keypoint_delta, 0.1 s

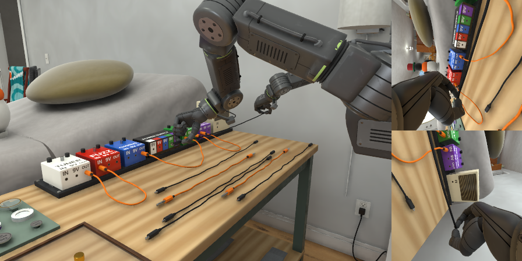R 306 247 1270, 37 77 52, -81 -1 58, 0, tips 14 31 90, 16 46 92, 6 37 56, -8 35 51, -18 34 46. L -49 248 822, -41 77 -49, 77 0 -64, 0, tips 15 -30 91, 16 -46 92, 5 -36 57, -8 -34 51, -18 -34 46. Base. Camera 1135, 0 25 97, 100 1 0

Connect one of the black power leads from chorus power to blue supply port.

R504458497505499496497499502t501504498i501496498m500500499r500501498l500500499 L503457497502499498502499498t501495498i501504498m500499499r500499499l500500499 B500500500
